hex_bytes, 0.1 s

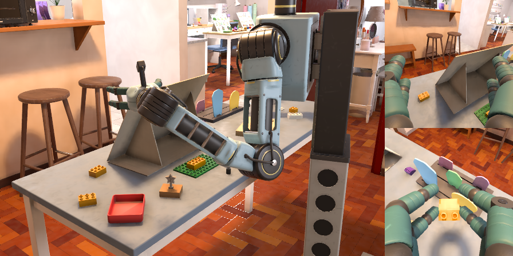R 245 354 1779, -78 62 2, 3 1 100, 26, tips 19 -21 131, 19 21 131, -19 22 131, -19 -21 131. L -152 243 988, -35 8 93, 93 -7 36, 112, tips 19 66 131, 19 -66 131, -19 -66 131, -19 66 131. Base. Camera 1353, 0 33 94, 100 1 0

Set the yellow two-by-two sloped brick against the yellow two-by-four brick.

7FE808806800800800C488008008008008008008008008008008008008007FF80A800800800000800800800800800800800800800800800800849957777
